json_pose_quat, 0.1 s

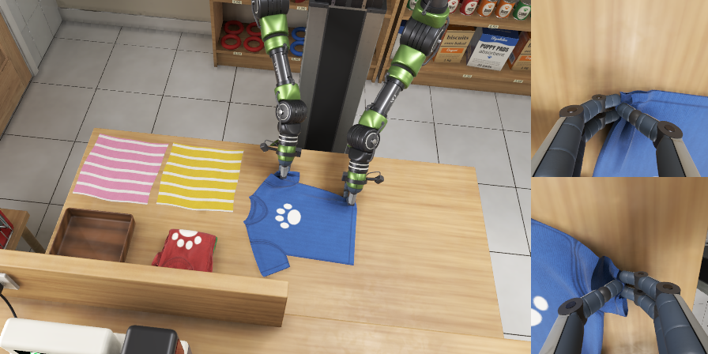R 353 -144 15, 0 0 -100, -100 1 0, 0, tips 0 -4 141, 12 9 145, -12 7 144. L 426 77 14, 0 0 -100, 100 -1 0, 0, tips 0 5 141, 12 -7 144, -12 -6 144. Base. Camera 1281 -150 1356, -56 -3 -83, -11 99 4
{"right": {"position": [0.353, -0.144, 0.015], "rotation": [0.001, 0.704, -0.710, 0.000], "gripper": 0.000, "thumb": [0.000, -0.004, 0.141], "index": [0.012, 0.009, 0.145], "middle": [-0.012, 0.007, 0.144]}, "left": {"position": [0.426, 0.077, 0.014], "rotation": [0.000, 0.710, 0.704, 0.001], "gripper": 0.000, "thumb": [0.000, 0.005, 0.141], "index": [0.012, -0.007, 0.144], "middle": [-0.012, -0.006, 0.144]}, "base": [0.000, 0.000, 0.000]}

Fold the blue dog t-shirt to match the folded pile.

{"right": {"position": [0.356, -0.144, 0.013], "rotation": [0.000, 0.704, -0.710, 0.000], "thumb": [0.000, 0.006, 0.136], "index": [0.012, -0.003, 0.140], "middle": [-0.012, -0.003, 0.139]}, "left": {"position": [0.428, 0.078, 0.014], "rotation": [0.000, 0.709, 0.705, 0.001], "thumb": [0.000, -0.005, 0.136], "index": [0.012, 0.003, 0.140], "middle": [-0.012, 0.004, 0.140]}}
